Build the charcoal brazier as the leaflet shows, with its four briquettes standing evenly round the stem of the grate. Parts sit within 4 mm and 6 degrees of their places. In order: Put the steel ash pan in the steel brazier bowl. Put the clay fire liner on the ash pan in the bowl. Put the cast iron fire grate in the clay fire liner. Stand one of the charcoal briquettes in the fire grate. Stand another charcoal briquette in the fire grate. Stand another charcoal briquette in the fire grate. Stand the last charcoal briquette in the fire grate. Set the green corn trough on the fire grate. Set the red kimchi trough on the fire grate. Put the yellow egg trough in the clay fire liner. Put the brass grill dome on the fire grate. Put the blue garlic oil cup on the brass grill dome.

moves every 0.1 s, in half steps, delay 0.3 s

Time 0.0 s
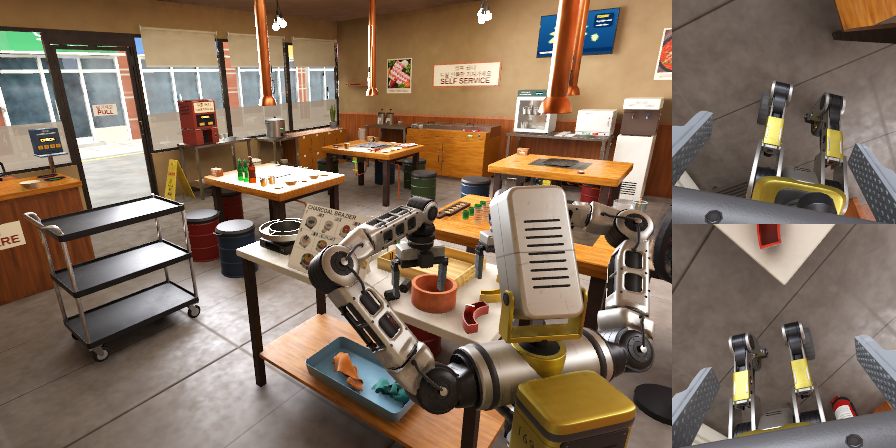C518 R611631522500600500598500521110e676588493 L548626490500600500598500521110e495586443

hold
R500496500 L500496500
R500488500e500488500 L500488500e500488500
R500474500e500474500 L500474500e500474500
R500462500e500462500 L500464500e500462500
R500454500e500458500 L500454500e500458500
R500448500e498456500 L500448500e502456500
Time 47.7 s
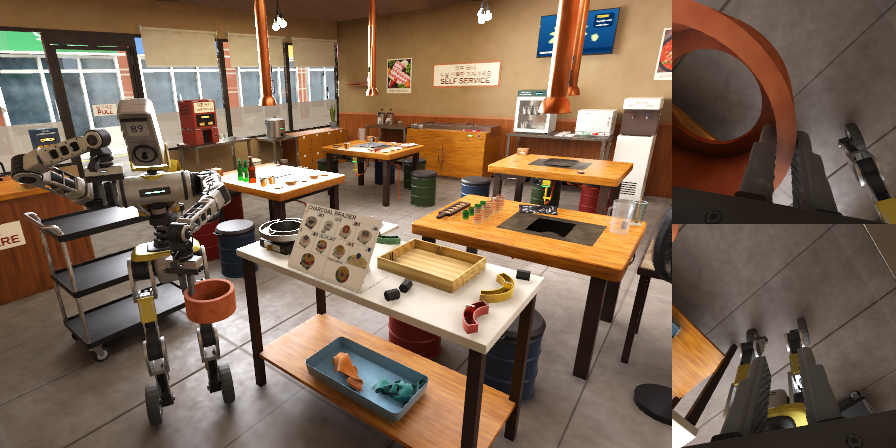C518 R304590595500600499407500462024e237559603 L369662566500600500401499517013e383596636

B481500483
R502500500 L504494501 B487500489
B493500495
L502494498497500495500
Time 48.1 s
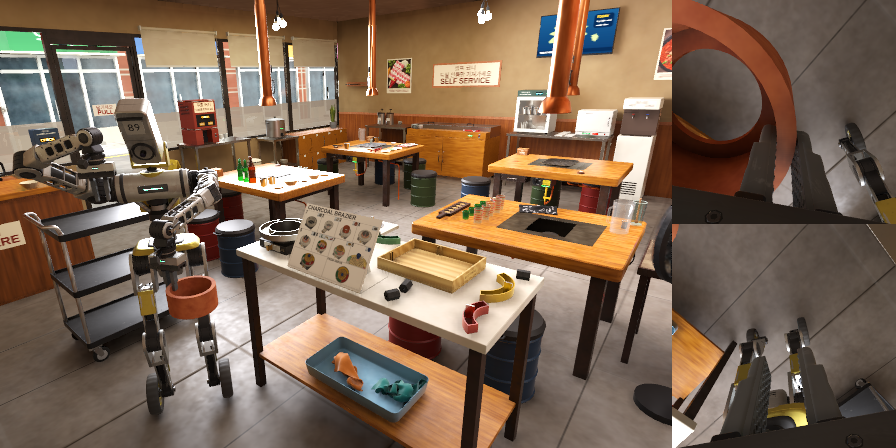C518 R291590608500600499405500470024e224559621 L353662574500600500403499525013e373596642

hold
hold
hold
hold
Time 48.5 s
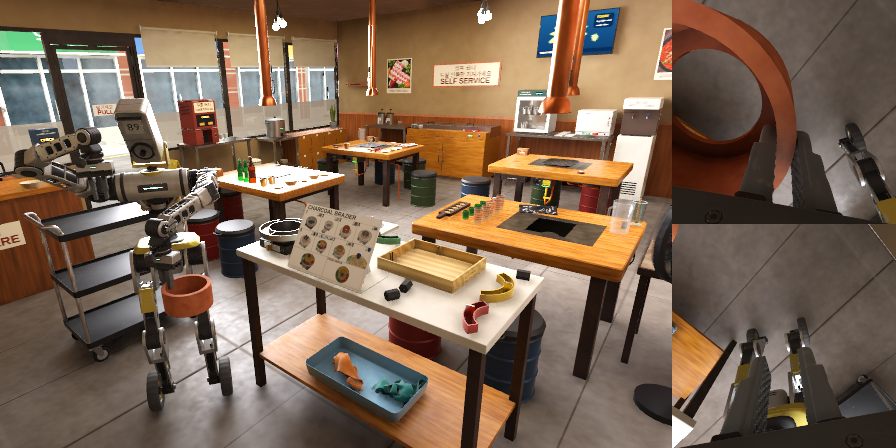C518 R289590612500600499404500472024e222559626 L350662576500600500404500527013e371595644

hold
hold
B498500498
B494500492
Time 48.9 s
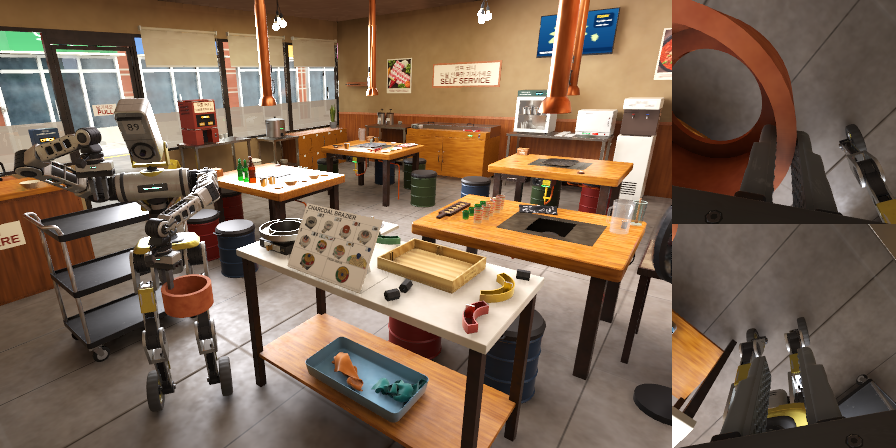C518 R289590612500600499404500472024e222559626 L350662576500600500404500527013e371595644

L500492502 B487500483
B480500474
L496490501 B473501466
R497498503 B466501459
R497498503 B461502452
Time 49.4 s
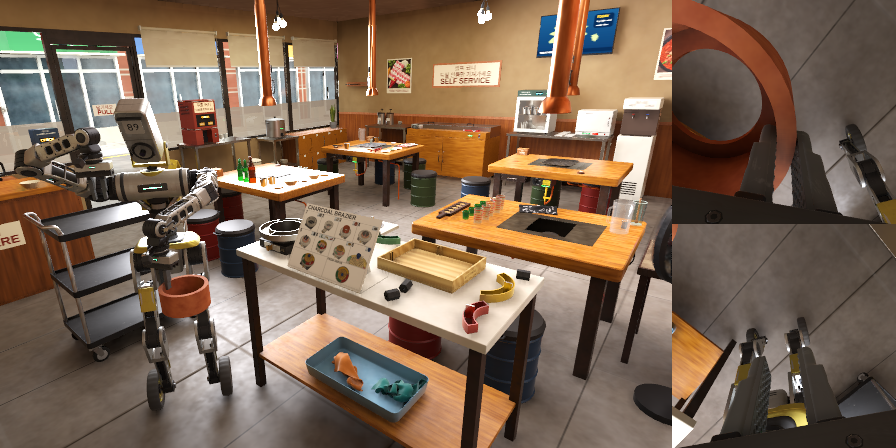C518 R284590615500600500403500476024e217559634 L344662578500600500405500530013e367595646

B456502445
L500492502 B451503438
B446503432
L500492502 B443504428
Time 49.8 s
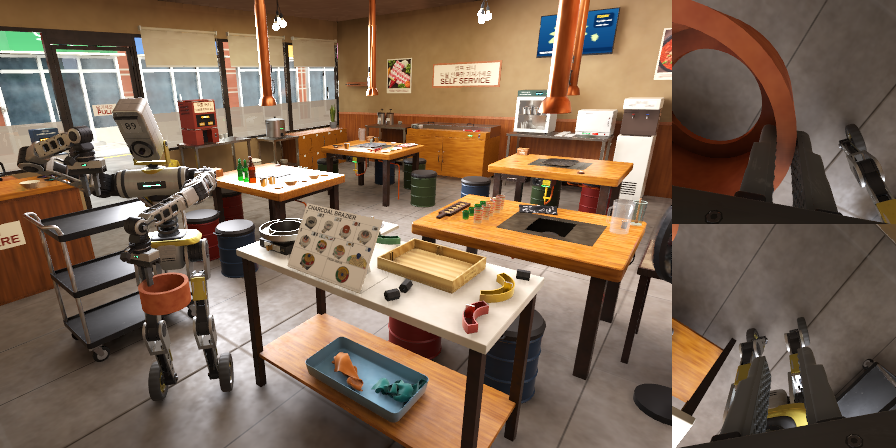C518 R268590632500600500401500488024e203559662 L323662587500600500409500542013e353596652

R499498504 B440504424
B437505421
B435505418
L502492502499500496500 B434505417
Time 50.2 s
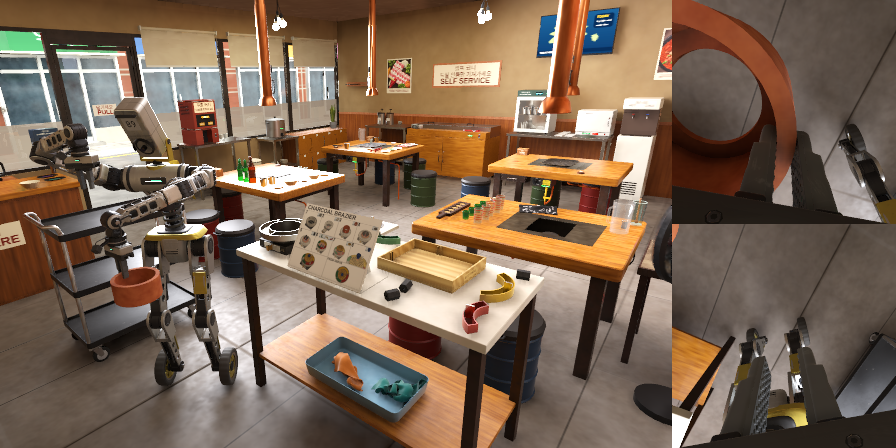C518 R248590662500600499400500509024e190559706 L292662607500600500420500560013e334596665

B434505416
R502500502 L500494500497500497500 B434505417
B435505418
L502492498 B436505420
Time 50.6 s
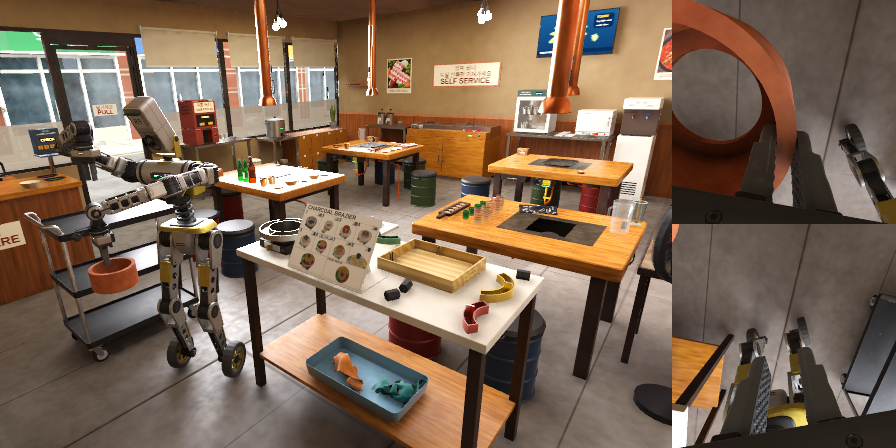C518 R234590697500600499405500530024e186559746 L265662634500600500435500576013e320596679

B439505422
B442504426
B445504430
B449503436
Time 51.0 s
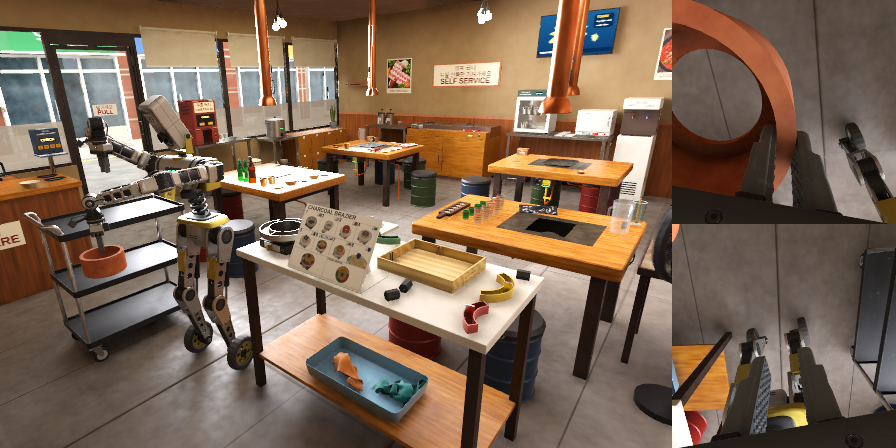C518 R228590745500600500416500555024e197559811 L240662676500600500458500591013e305596707

L502494498 B454502442
B459502448
R500500498 B465502455
L501494496 B471501463
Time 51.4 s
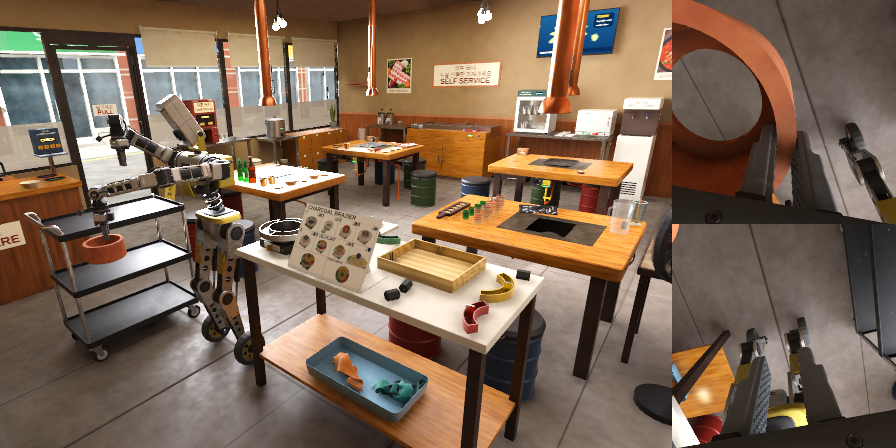C518 R231590777499600500428500569024e210559842 L231662707500600500475500597013e300596722

L501494494497500497500 B477500471
R498500498 B483500479
L500496498496500501500 B490500488
hold
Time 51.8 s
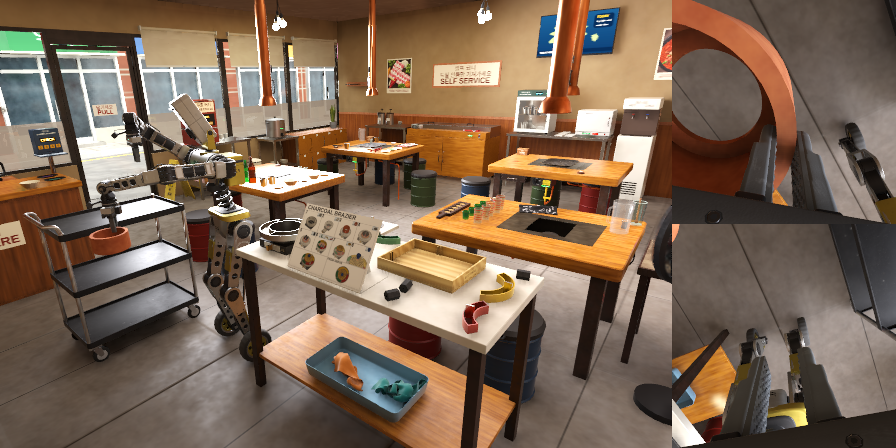C518 R238590802499600500439500579024e228559871 L227662732500600500490500599013e298596739

hold
hold
R502500500
hold
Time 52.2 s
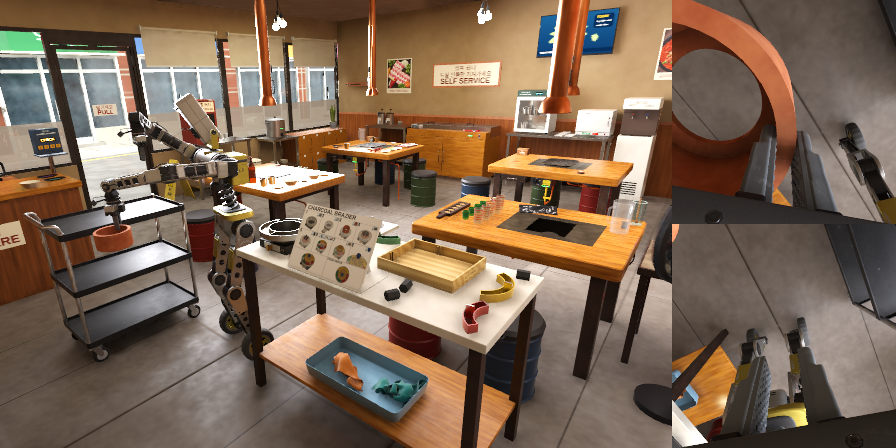C518 R240590807499600500441500581024e231559875 L227662738500600500493500600013e298596741

hold
L500494498494500501500
hold
hold
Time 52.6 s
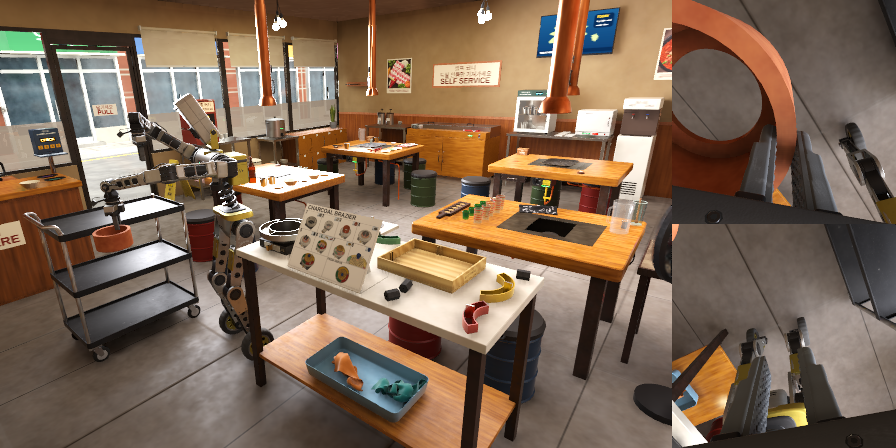C518 R239590807499600500441500581024e230559874 L227662737500600501493499600013e298596741

hold
B499500500
B493500502
B484500506
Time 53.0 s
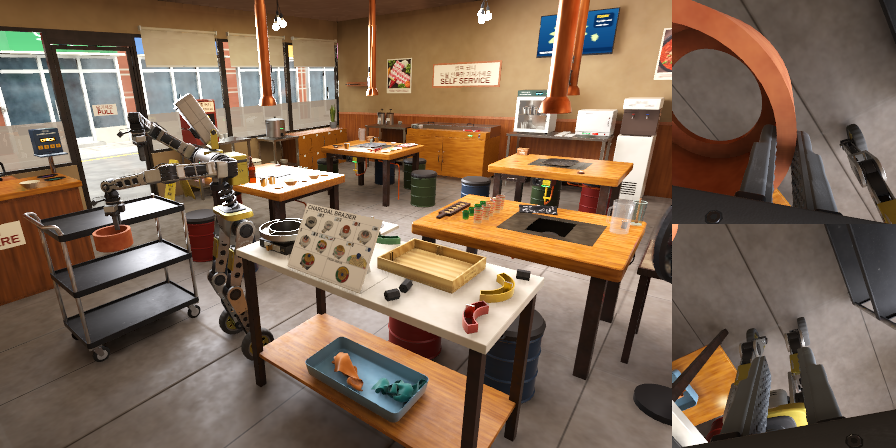C518 R240590807499600500441500581024e230559874 L227662737500600500493500600013e299596740

B473500510
B463500514
B454499517
B446499519
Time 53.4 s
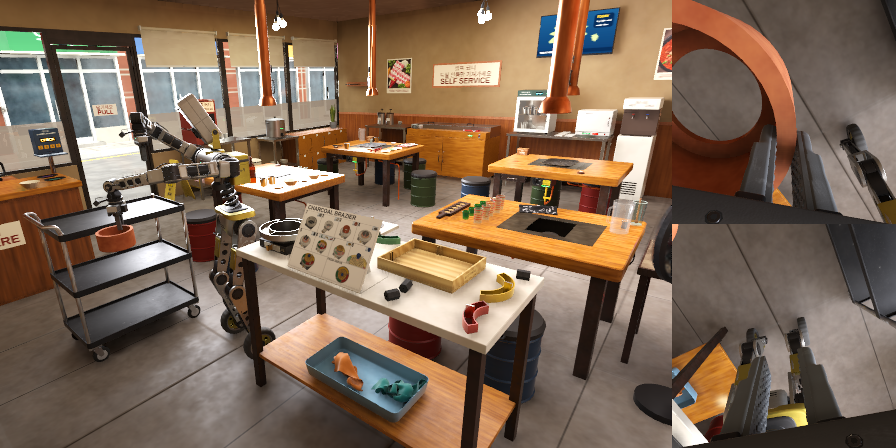C518 R243590808500600500440500580024e233559875 L231662738500600500492500600013e302596742

B440499521
L504492501 B436499523
B433498525
B432498525
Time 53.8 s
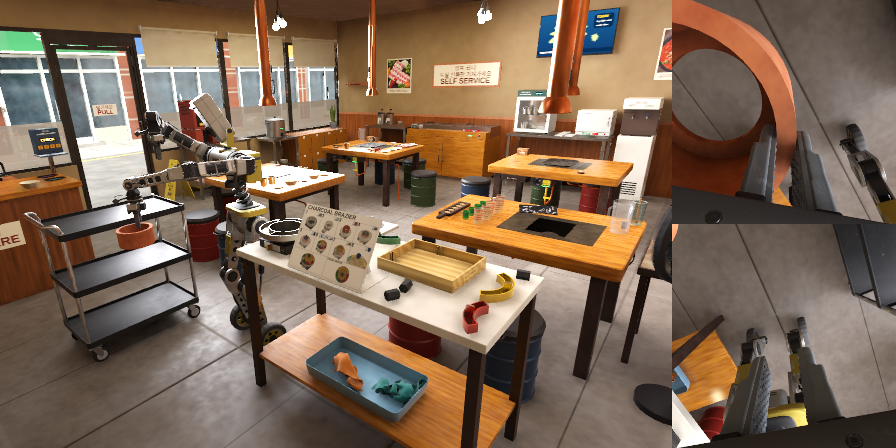C518 R261590816500600500436500577024e246559882 L253662746500600500486500599013e321596752

B432498525
B434498524
B438499523
R500500500 B443499521
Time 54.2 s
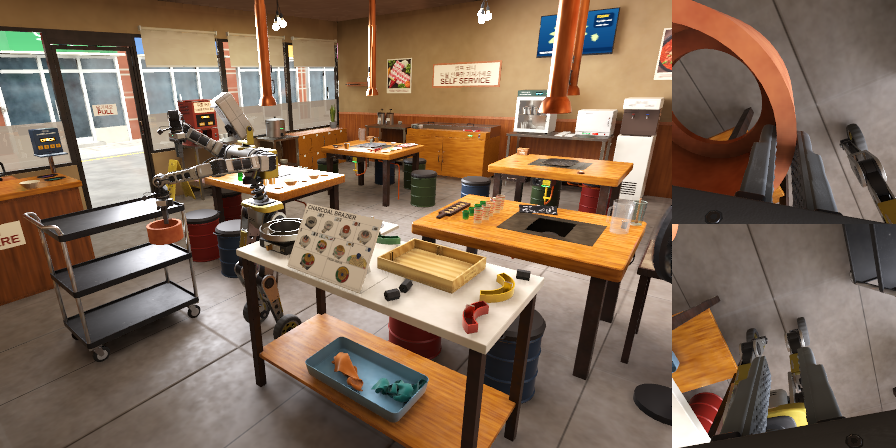C518 R286590828499600500431500572024e265559893 L283662758500600500479500598013e350596768

B449499519
L498494500 B457499516
B466500512
B476500509
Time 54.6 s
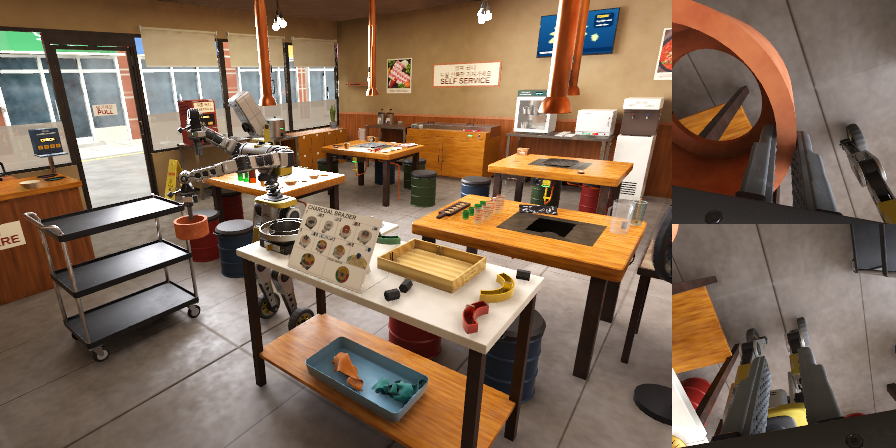C518 R309590843499600500425500567024e286559907 L312662772500600500472500596013e381596790

B486500505
hold
hold
hold
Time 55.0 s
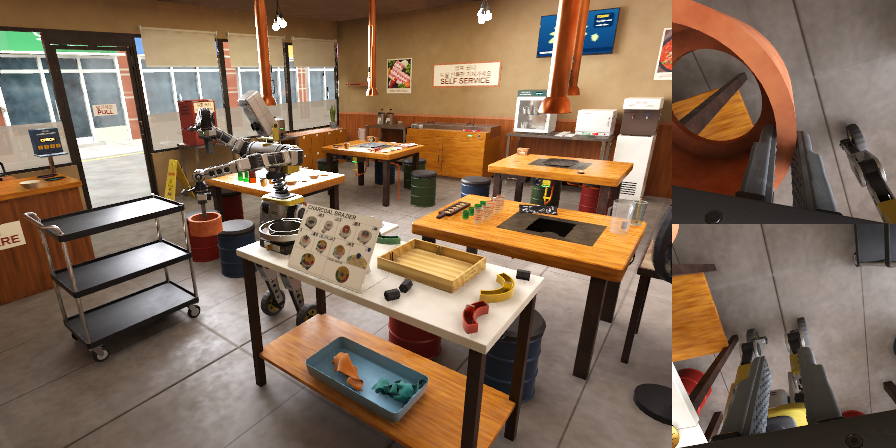C518 R318590848499600500424500565024e292559912 L322662778500600500469500595013e390596797

hold
hold
hold
R500500502
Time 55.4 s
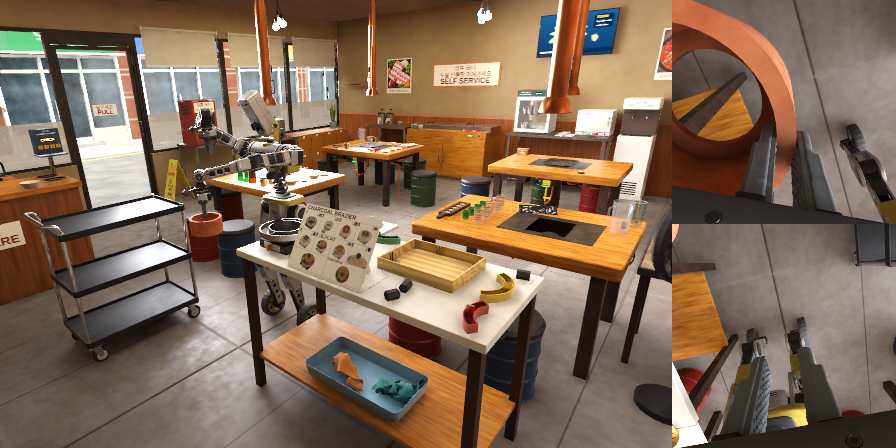C518 R318590848499600500424500565024e293559912 L322662778500600500469500595013e391596798

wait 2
L504484501496498499500
L511474498496496499500
L526466492494490499500
L546462488494482499500
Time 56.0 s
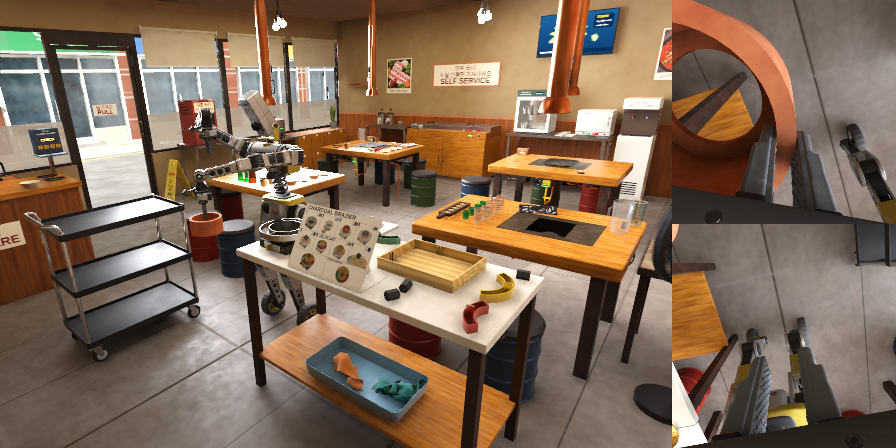C518 R318590849499600500424500565024e293559912 L322662778500600500469500595013e391595798

L566460482496472499500
L583462478498466498500
L594466474497462497500e590466463
L600468473497460497500e597464471
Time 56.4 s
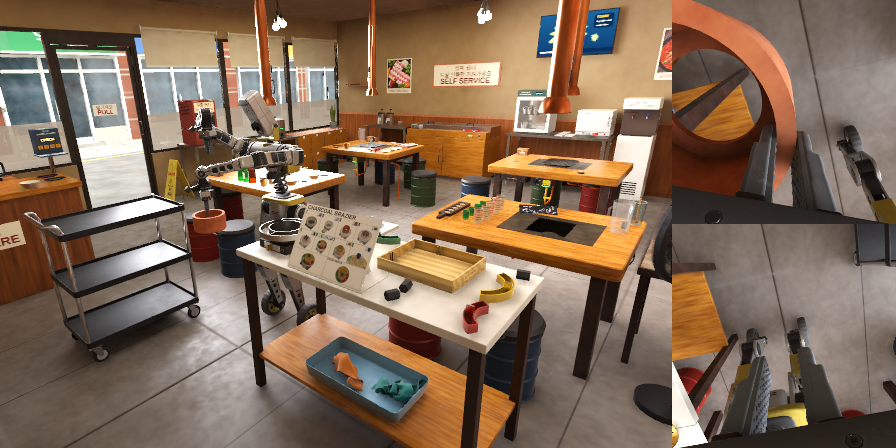C518 R318590849500600500424500565024e293559912 L327657777500600499462501592013e398591793

L605472472497460497500e599470477
L605476472497458497500e598478483
L605478472497458497500e599484489
L607478473498458498500e595486497
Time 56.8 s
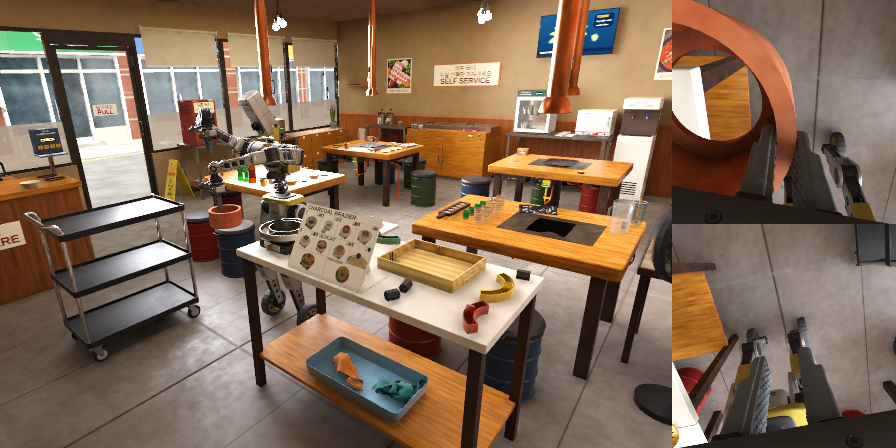C518 R318590849499600500424500565024e293559912 L346650772499600499438500578013e417584785

L607482473498458498500e594490503
L605482472499456496500e590496508
L605484472499456496500e585500513
L604488474499458496500e584508517
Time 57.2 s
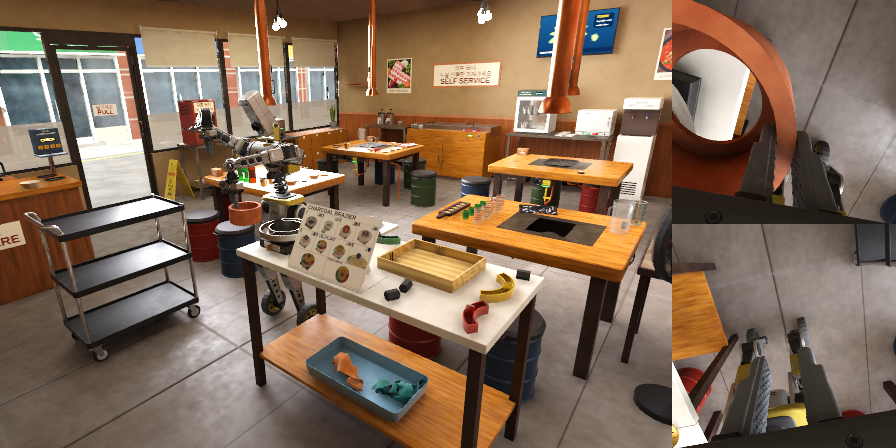C518 R318590849499600500424500565024e293559912 L369647766499600499417500555013e439581782

L602490474499460496500e580512520
L600492475499460496500e573514523
L589498477499464496500e561518522
L576502482499468496500e550516522
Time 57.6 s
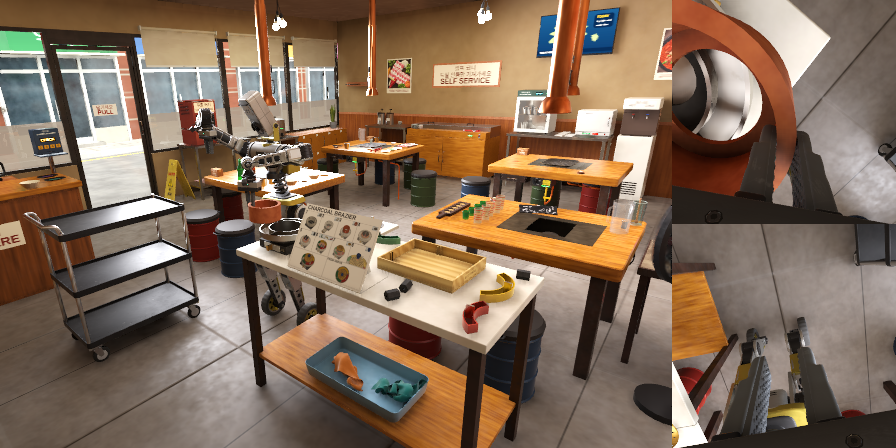C518 R318590849499600500424500565024e293559912 L391645760499600499403499526013e459582785

L556510486499476496500e533512516
L539516490499484496500
L521518497
L506514499501498496500
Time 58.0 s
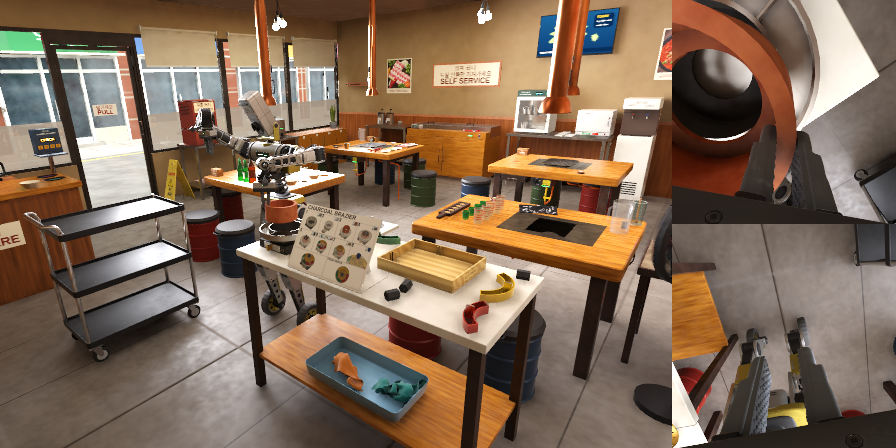C518 R318590849499600500424500565024e293559912 L411646755499600498400499496013e476588791

L500506500
L500498502501500494500
L502494502504500493500
hold
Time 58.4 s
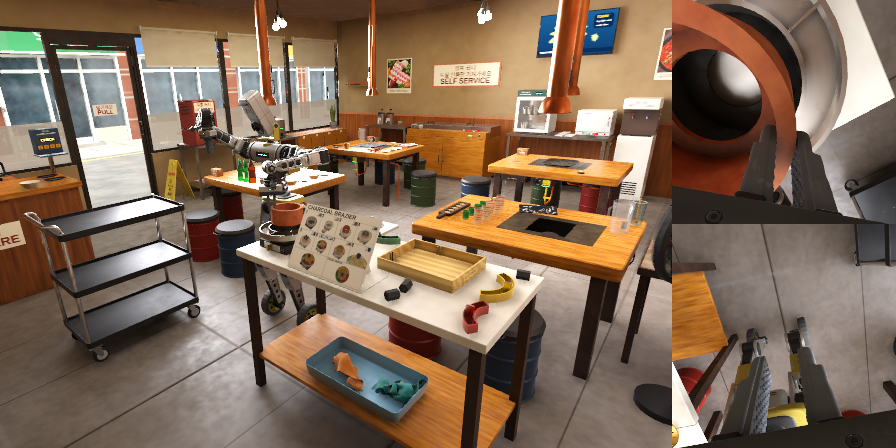C518 R318590849499600500424500565024e293559912 L415650754498600498400498491013e478589792

hold
L495494495
L492494490501500494500
L489498487
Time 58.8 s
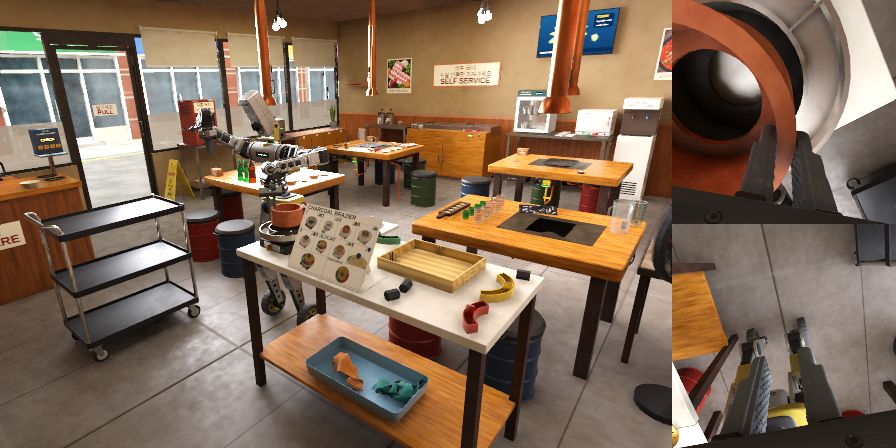C518 R318590849499600500424500565024e293559912 L415650754500600500400500491013e477589791

L490504488500500492500
L496506491
L498506498
hold
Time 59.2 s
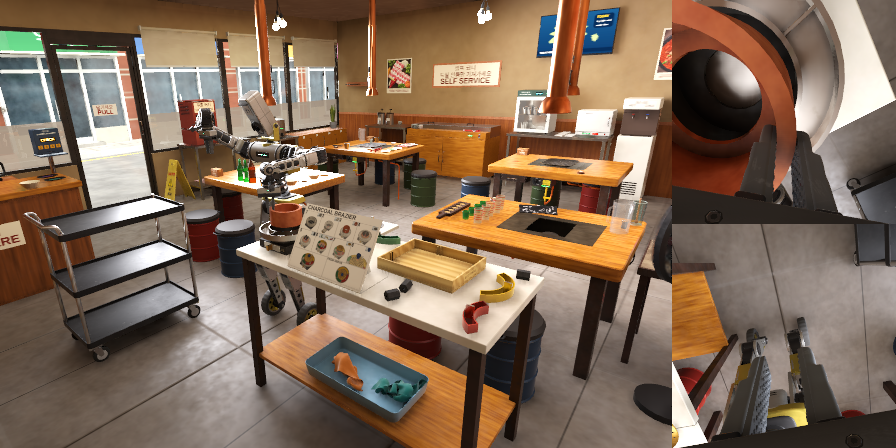C518 R318590849499600500424500565024e293559912 L414651752500600500400500491013e474588790

L502496502
hold
hold
hold
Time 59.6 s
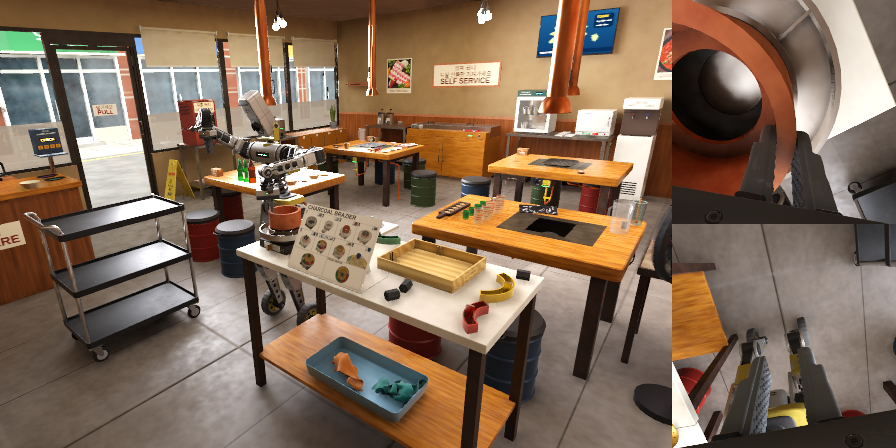C518 R318590849499600500424500565024e293559912 L413653750501600500400501491013e472588789

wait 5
L502498502
L502502502
L502506500501500496500
L502506500
L500506502
L500506502
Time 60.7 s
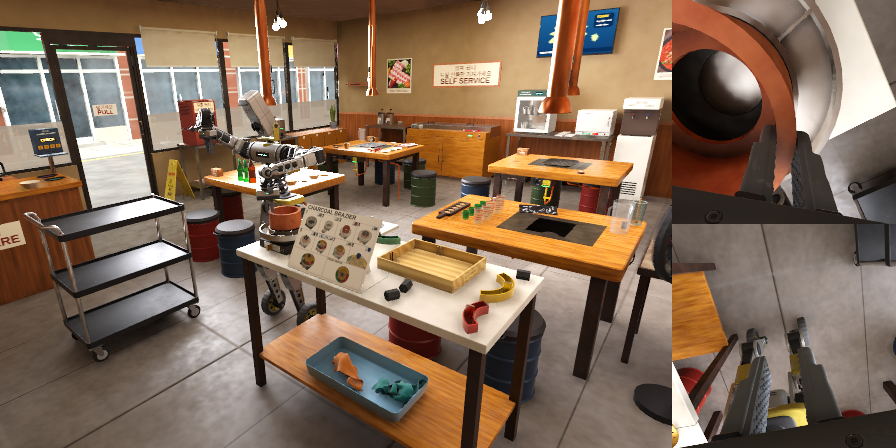C518 R318590849499600500424500565024e293559912 L413654751501600500400501491013e472589789

L500504502
hold
hold
L502496500
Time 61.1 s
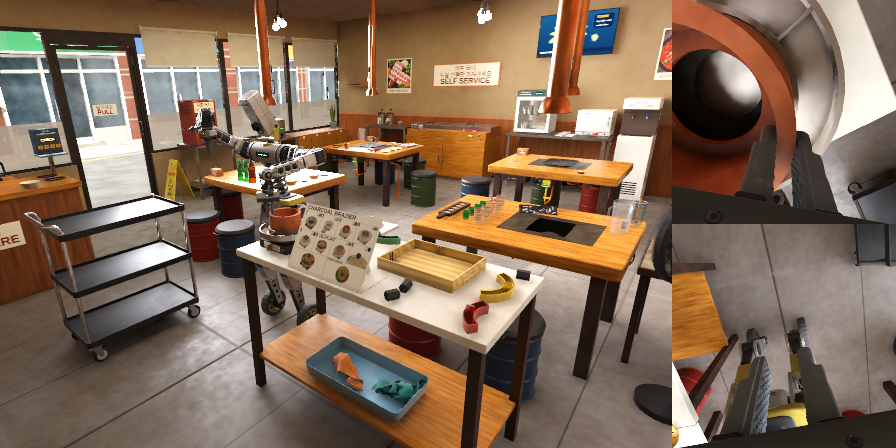C518 R318590849499600500424500565024e293559912 L413657750501600500400501491013e472589789

L502504500
L502514500
L502526502
L502532502499500496500
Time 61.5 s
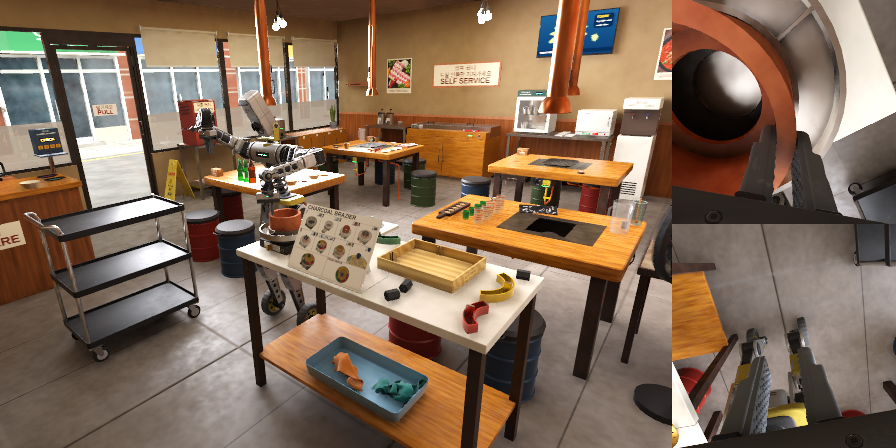C518 R318590849499600500424500565024e293559912 L413658750501600500400501491013e472590789

L500532500
L502526500
L502518502
L502510502
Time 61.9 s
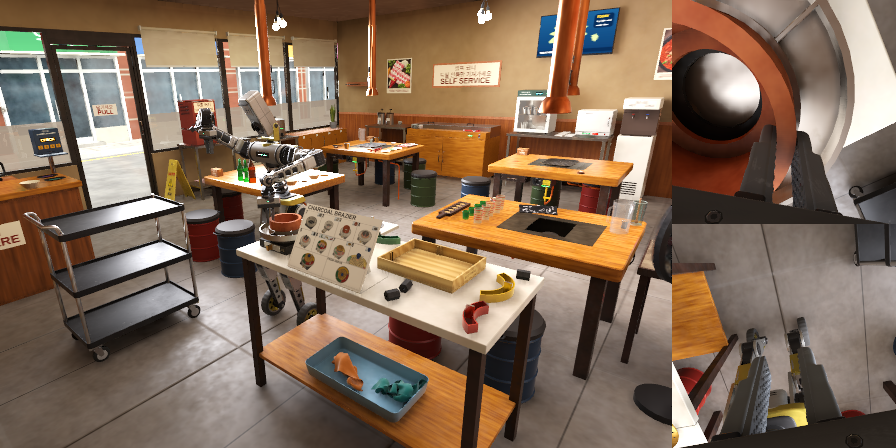C518 R318590849499600500424500565024e293559912 L413665750501600499400501491013e472591788

L500502500
hold
hold
L500494500
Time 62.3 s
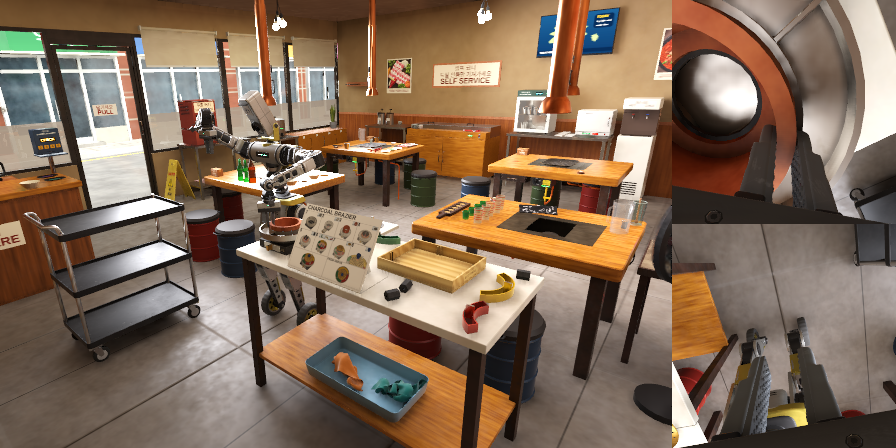C518 R318590849499600500424500565024e293559912 L413669750501600499400501491013e471593788

hold
hold
hold
L500500502500500500513
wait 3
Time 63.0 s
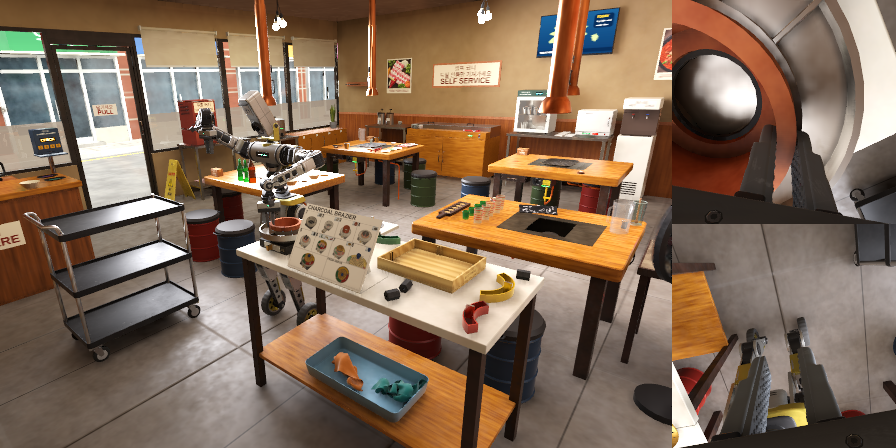C518 R318590849499600500424500565024e293559912 L413669750500600499400500491025e471593788

hold
L502490500
L504476501
L513458497500504500500
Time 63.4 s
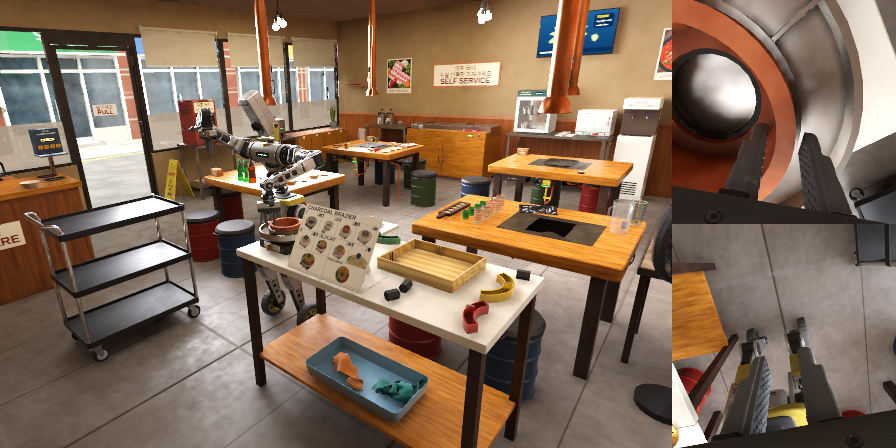C518 R318590849499600500424500565024e293559912 L413669750501600499400501491026e471593788

L526444492498510502512
L559452483498522502500
L597474477496532499500
L618490477494538501500
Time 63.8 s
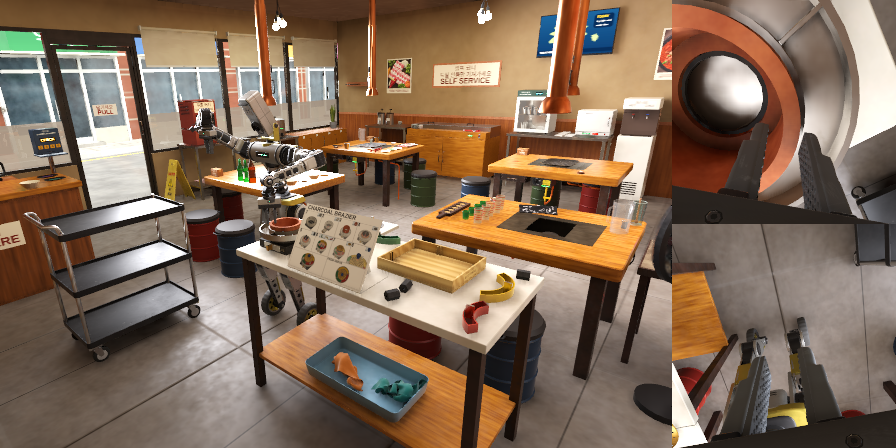C518 R318590849499600500424500565024e293559912 L415663750501600499400501493027e472592788

L623496483494542501500
L623498491496542501500
L623500499496540501500
L623502507494540501500e554546570
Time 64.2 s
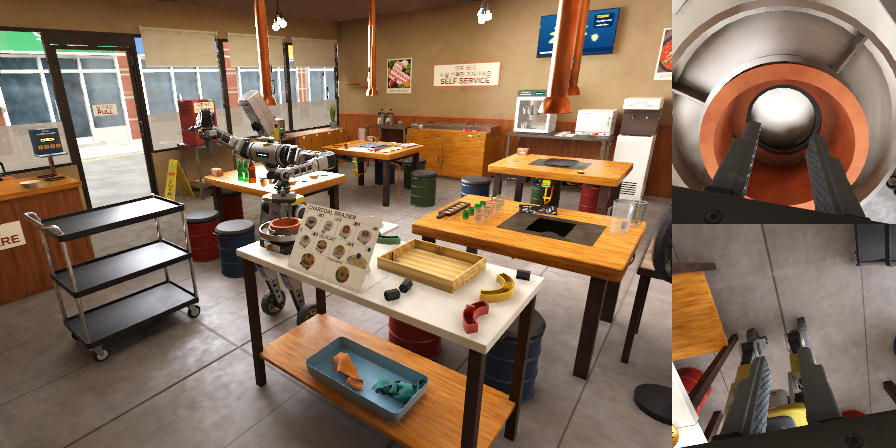C518 R318590849499600500424500565024e293559912 L435657746499600495401500517038e486595797

L622502513494542501500e547550572
L618504521496542501500
L617504528496540501500
L615504536495538503500
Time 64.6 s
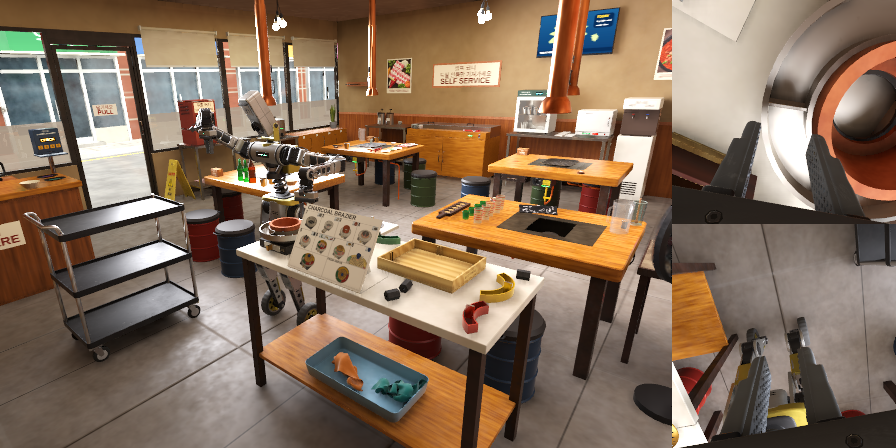C518 R318590849499600500424500565024e293559912 L462657746496600492411500546038e499604811

L613504544497540503500e522530566
L612506550497540503500e517526563
L607508555497540503500e513520560
L602508564497540503500e512514558
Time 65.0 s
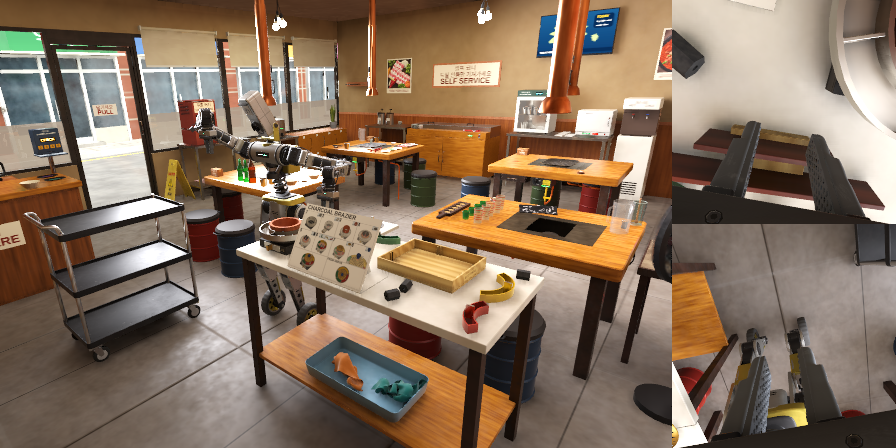C518 R318590849499600500424500565024e293559912 L487658753491599490428500569038e507612826

L601508570497540503500
L598508575497538503500
L592510582497538503500
L585510587499540504500e504500548
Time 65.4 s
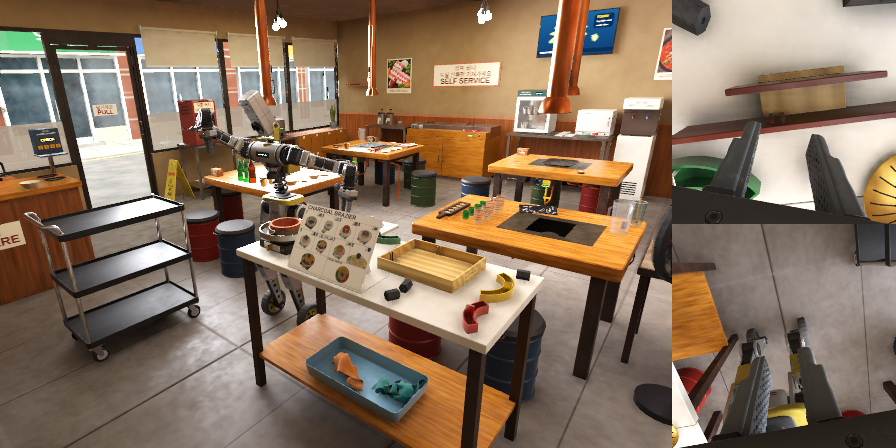C518 R318590849499600500424500565024e293559912 L510660765484598492452500587038e510617839

L582512592499540504500
L577514597499538504500
L572516600501538504500e504476544
L560518596501536504500e503472540
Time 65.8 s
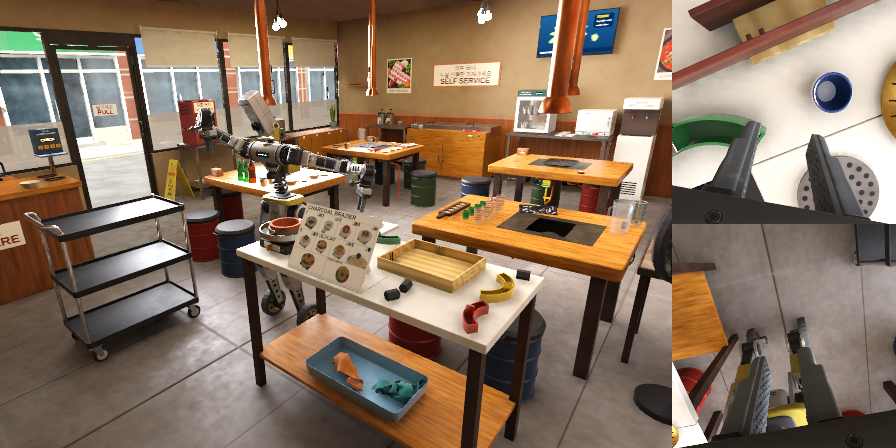C518 R318590849499600500424500565024e293559912 L529662783479598495478500598038e511617850

L552518590500532502500
L540520577500526502500
L529520562502520502500
L517520541502514502500
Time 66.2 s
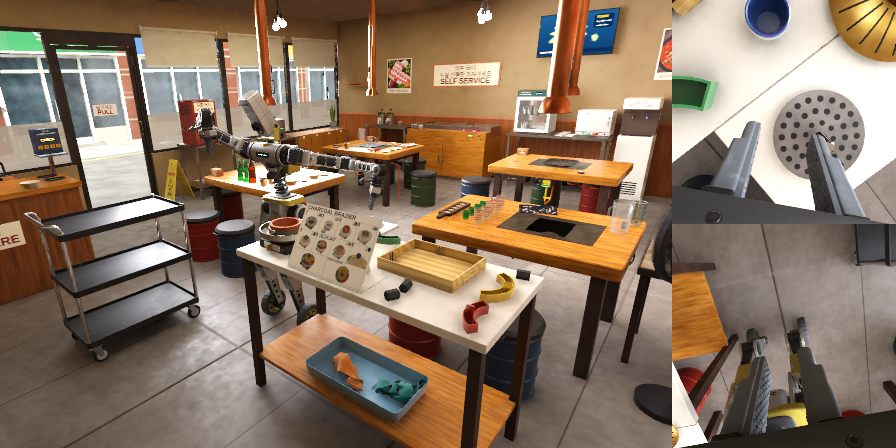C518 R318590849499600500424500565024e293559912 L544665804475597501505500600038e512613859

L511518525500510500500
L506512512
L501506504
hold
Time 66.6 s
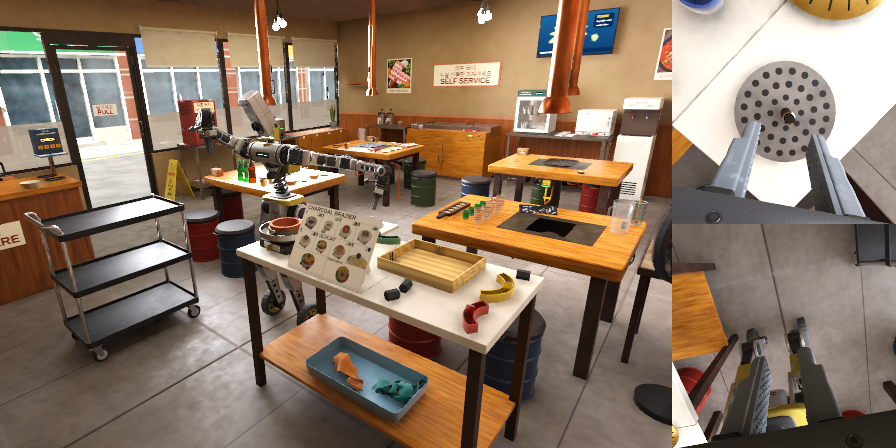C518 R318590849499600500424500565024e293559912 L549670816474597505519500598038e512613864

hold
hold
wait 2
L500500498
hold
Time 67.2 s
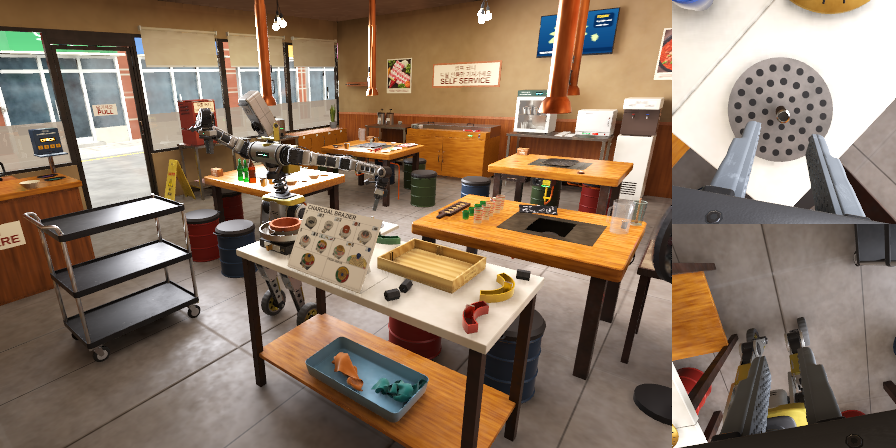C518 R318590849499600500424500565024e293559912 L549671817475597505519500598038e512613864

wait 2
L496512499
L494528499
L490546500
L487556501502498500500
L487552503
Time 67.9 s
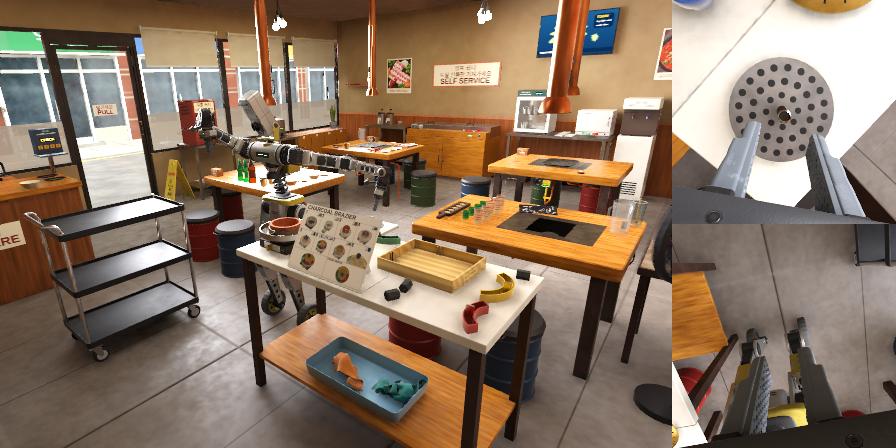C518 R318590849499600500424500565024e293559912 L549672817475597505520500598038e511615864

L489544504500500500500
L491532502
L496520501
L498510500
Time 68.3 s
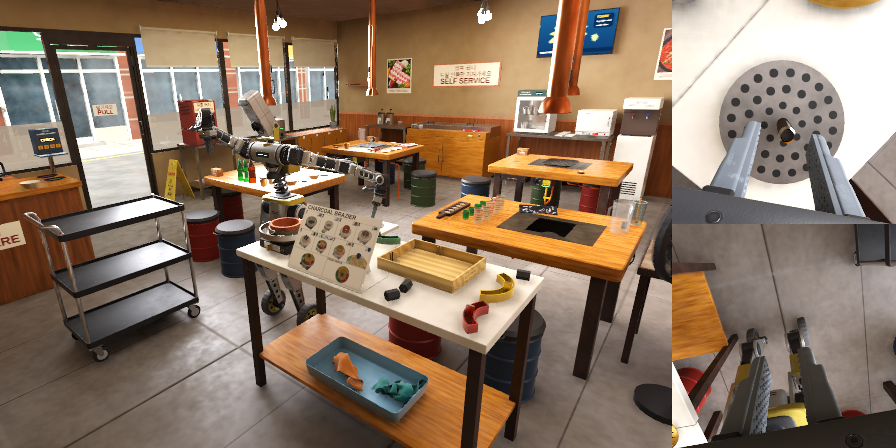C518 R318590849499600500424500565024e293559912 L547682817474596506519499598038e510619864

hold
hold
L500500500500500500462
hold
